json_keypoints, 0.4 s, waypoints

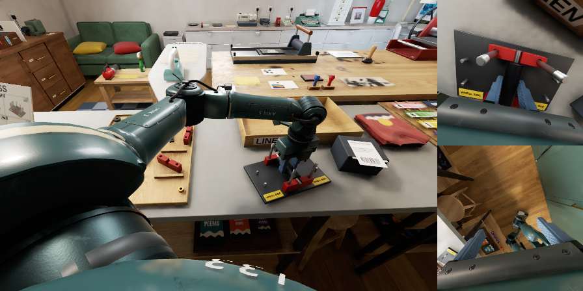R 319 -362 1094, -2 0 -100, -85 -53 2, 110. L 534 146 879, 0 0 -100, 87 -50 0, 31. Base. Head 41 42. Camera 92 55 1329, 56 49 -67, 66 -75 0
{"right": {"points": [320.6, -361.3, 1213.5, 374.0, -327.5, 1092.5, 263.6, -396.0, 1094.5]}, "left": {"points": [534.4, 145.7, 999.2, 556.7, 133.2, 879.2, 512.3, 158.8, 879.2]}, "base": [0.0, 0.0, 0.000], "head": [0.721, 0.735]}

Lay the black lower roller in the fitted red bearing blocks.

{"right": {"points": [320.3, -361.2, 1213.3, 373.7, -327.4, 1092.4, 263.3, -395.9, 1094.3]}, "left": {"points": [534.4, 145.9, 999.2, 563.3, 129.7, 879.2, 505.9, 162.7, 879.2]}, "base": [0.0, -0.2, 0.000]}
